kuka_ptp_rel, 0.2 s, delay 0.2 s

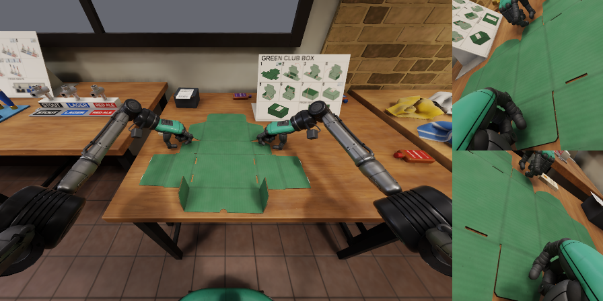R joints 63 30 -35 62 84 -76 -61, 640 -177 5, 3 13 -99, 32 94 13, 17, tips 17 24 107, 17 70 108, 6 43 75, -10 40 66, -21 39 60. L joints 63 27 -29 59 79 -80 -65, 645 185 6, 4 -12 -99, -28 95 -12, 17, tips 17 -24 107, 17 -69 108, 6 -44 75, -10 -40 66, -22 -39 60. Torso joints 173. Base. Head 0 32. Camera 184 0 438, 71 0 -70, 0 -100 0

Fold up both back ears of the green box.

R: GRIP(17.2)
L: PTP_REL {A1 0.01, A2 -0.05, A3 -0.02, A4 -0.08, A5 -0.02, A6 0.04, A7 -0.04}
L: GRIP(17.6)
